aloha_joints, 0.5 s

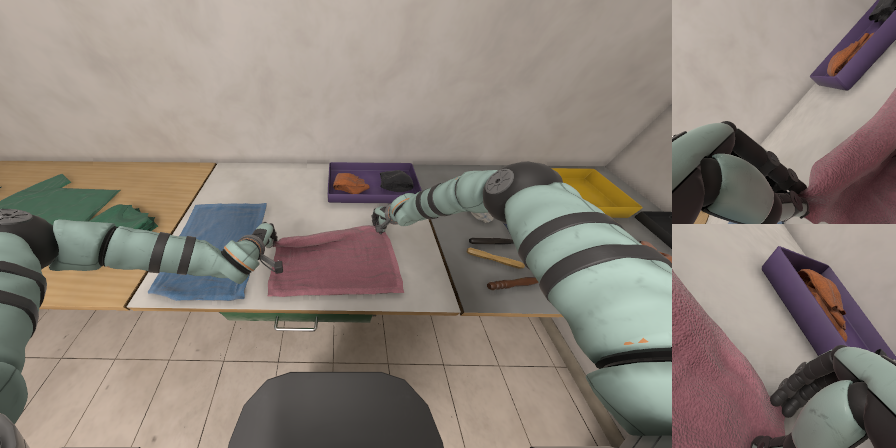R joints 91 27 -137 61 60 -8 89, 621 -150 835, 0 0 -100, 95 30 0, 27, tips 13 19 104, 18 58 105, 3 59 105. L joints 72 59 -101 115 19 -73 133, 507 186 907, 36 -2 -93, -93 5 -36, 0, tips 12 -32 105, 18 -43 106, 4 -41 105. Torso joints 310. Base. Head 0 45. Camera 107 1 1437, 66 0 -75, 0 -100 0
[1.249, 1.023, -1.765, 2.001, 0.340, -1.277, 2.316, 0.00, 0.012, -0.032, 0.105, 0.018, -0.043, 0.106, 0.004, -0.041, 0.105, 1.594, 0.465, -2.397, 1.064, 1.041, -0.135, 1.560, 0.34, 0.013, 0.019, 0.104, 0.018, 0.058, 0.105, 0.003, 0.059, 0.105, 0.310, 0.000, 0.000, 0.000, -0.001, 0.787]

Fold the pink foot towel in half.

[1.250, 1.023, -1.765, 2.000, 0.340, -1.276, 2.315, 0.00, 0.019, -0.074, 0.078, 0.014, -0.013, 0.086, 0.004, -0.028, 0.097, 1.577, 0.497, -2.344, 1.094, 0.999, -0.174, 1.568, 0.16, 0.013, 0.026, 0.104, 0.018, 0.051, 0.105, 0.003, 0.050, 0.105, 0.310, 0.000, 0.000, 0.000, -0.002, 0.788]
